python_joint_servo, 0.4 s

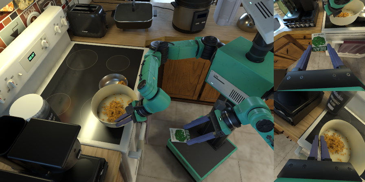R joints 93 30 -80 78 -135 93 54, 621 -163 1036, 60 -39 -70, -30 -92 26, 7. L joints 58 54 -33 132 -116 82 25, 442 60 1091, 69 -39 -61, -56 -82 -11, 54. Torso joints 735. Camera 740 196 1705, -33 -53 -78, -83 56 -4
right.servo_j([1.631, 0.517, -1.393, 1.362, -2.357, 1.617, 0.946])
right.gripper.move(0.007)
left.servo_j([1.012, 0.935, -0.568, 2.301, -2.020, 1.429, 0.440])
left.gripper.move(0.054)
torso.move(0.735)

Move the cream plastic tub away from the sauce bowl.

right.servo_j([1.671, 0.733, -1.374, 1.482, -2.329, 1.671, 0.925])
right.gripper.move(0.000)
left.gripper.move(0.049)
